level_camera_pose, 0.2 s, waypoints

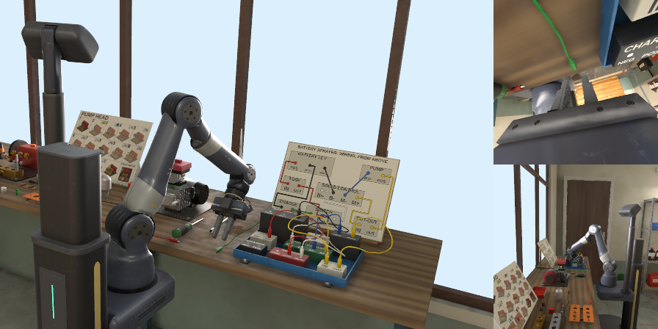R -43 622 1413, -28 74 -61, 90 -3 -44, 25. Base. Camera 674, 2 26 96, 100 -7 0
R489655603472574439590497456025 B500500500

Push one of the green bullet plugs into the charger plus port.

R490660604469571437590500457025
